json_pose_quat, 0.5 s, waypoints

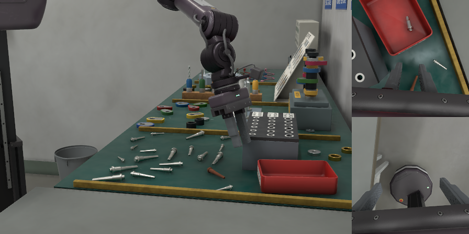R 403 -215 1004, 0 0 -100, -41 -91 0, 110. L 537 458 1003, 32 11 -94, 33 -94 0, 31. Base. Camera 1348 -226 1311, -83 51 -23, 53 85 -1
{"right": {"position": [0.403, -0.215, 1.004], "rotation": [0.001, 0.977, -0.212, -0.002], "gripper": 0.110}, "left": {"position": [0.537, 0.458, 1.003], "rotation": [0.029, -0.971, -0.167, -0.167], "gripper": 0.031}, "base": [0.000, 0.000, 0.000]}

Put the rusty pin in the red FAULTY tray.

{"right": {"position": [0.404, -0.215, 1.004]}, "left": {"position": [0.458, 0.422, 0.967], "rotation": [0.008, -0.983, -0.069, -0.170]}}
